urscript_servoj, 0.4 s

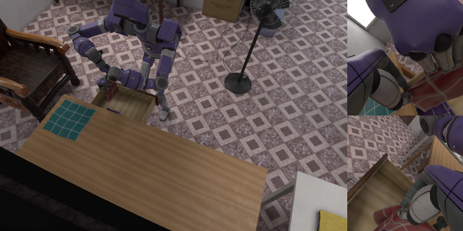R joints 94 60 -65 128 93 -63 -31, 397 -102 931, 14 0 -99, -2 100 0, 0, tips 15 39 123, 16 54 125, 6 45 63, -10 43 56. L joints 90 13 -56 96 68 -80 -23, 488 -100 931, 13 1 -99, -2 100 0, 0, tips 16 -40 123, 17 -55 124, 7 -45 63, -10 -43 56. Torso joints 387. Base. Camera 1194 678 2184, -48 -19 -86, -39 92 1
servoj([1.6467, 1.0526, -1.1391, 2.2398, 1.6188, -1.1076, -0.5370]) # right
rq_move(255) # right
set_thumb([0.015, 0.039, 0.123]) # right
set_index([0.016, 0.054, 0.125]) # right
set_middle([0.006, 0.045, 0.063]) # right
set_ring([-0.010, 0.043, 0.056]) # right
servoj([1.5720, 0.2225, -0.9768, 1.6815, 1.1837, -1.3916, -0.3987]) # left
rq_move(255) # left
set_thumb([0.016, -0.040, 0.123]) # left
set_index([0.017, -0.055, 0.124]) # left
set_middle([0.007, -0.045, 0.063]) # left
set_ring([-0.010, -0.043, 0.056]) # left
set_torso([0.387])
set_base([0.000, 0.000, 0.0000])

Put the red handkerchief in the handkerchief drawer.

servoj([1.5215, 1.1205, -1.1830, 2.3036, 1.5165, -1.0105, -0.5497]) # right
set_thumb([0.016, 0.048, 0.120]) # right
set_index([0.018, 0.046, 0.122]) # right
servoj([1.4750, 0.2326, -1.0331, 1.7369, 1.1081, -1.3338, -0.3754]) # left
set_thumb([0.017, -0.049, 0.120]) # left
set_index([0.018, -0.046, 0.122]) # left
